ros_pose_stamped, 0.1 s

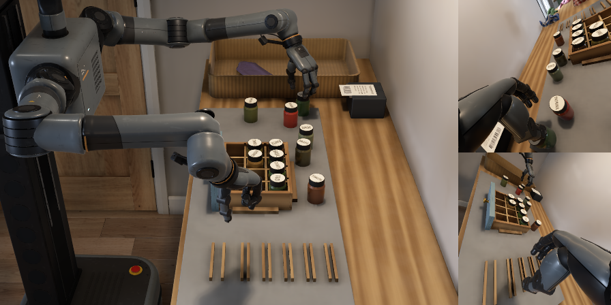R 546 -438 184, 1 -1 -100, 63 77 0, 49, tips 17 14 124, 27 79 125, 6 79 125, -13 40 67. L 713 255 121, 0 0 -100, -66 75 0, 48, tips 17 -14 123, 26 -79 125, 6 -79 125, -13 -40 67. Camera 599 -1515 1034, -5 84 -55, 100 5 -2
right_pose: {position: {x: 0.5465, y: -0.4385, z: 0.1843}, orientation: {x: 0.337, y: 0.942, z: -0.001, w: 0.004}}
right_gripper: {position: 0.0487}
right_thumb: {thumb_x: 0.0166, thumb_y: 0.0141, thumb_z: 0.1237}
right_index: {index_x: 0.0265, index_y: 0.0795, index_z: 0.1251}
right_middle: {middle_x: 0.0056, middle_y: 0.0791, middle_z: 0.1248}
right_ring: {ring_x: -0.0131, ring_y: 0.0401, ring_z: 0.0667}
left_pose: {position: {x: 0.7132, y: 0.2546, z: 0.1211}, orientation: {x: 0.350, y: -0.937, z: 0.002, w: 0.001}}
left_gripper: {position: 0.0483}
left_thumb: {thumb_x: 0.0166, thumb_y: -0.0142, thumb_z: 0.1233}
left_index: {index_x: 0.0265, index_y: -0.0789, index_z: 0.1247}
left_middle: {middle_x: 0.0056, middle_y: -0.0792, middle_z: 0.1246}
left_ring: {ring_x: -0.0131, ring_y: -0.0400, ring_z: 0.0667}

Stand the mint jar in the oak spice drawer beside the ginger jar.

right_pose: {position: {x: 0.5466, y: -0.4388, z: 0.1841}, orientation: {x: 0.337, y: 0.942, z: -0.001, w: 0.004}}
right_gripper: {position: 0.0488}
right_thumb: {thumb_x: 0.0162, thumb_y: 0.0135, thumb_z: 0.1237}
right_index: {index_x: 0.0269, index_y: 0.0796, index_z: 0.1251}
right_middle: {middle_x: 0.0056, middle_y: 0.0790, middle_z: 0.1248}
right_ring: {ring_x: -0.0132, ring_y: 0.0401, ring_z: 0.0661}
left_pose: {position: {x: 0.7252, y: 0.2828, z: 0.1159}, orientation: {x: 0.351, y: -0.936, z: 0.000, w: 0.000}}
left_gripper: {position: 0.0482}
left_thumb: {thumb_x: 0.0173, thumb_y: -0.0139, thumb_z: 0.1230}
left_index: {index_x: 0.0265, index_y: -0.0787, index_z: 0.1247}
left_middle: {middle_x: 0.0056, middle_y: -0.0797, middle_z: 0.1251}
left_ring: {ring_x: -0.0133, ring_y: -0.0399, ring_z: 0.0660}
